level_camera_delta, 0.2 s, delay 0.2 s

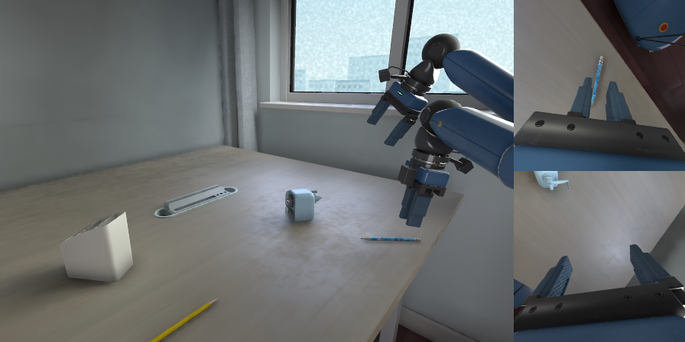R 344 129 791, -36 87 35, -15 -42 89, 94. L 341 294 585, -14 99 1, -7 0 -100, 26. Camera 355, 0 29 96, 100 1 0

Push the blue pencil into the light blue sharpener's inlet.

R500501500 L499540502500500500496
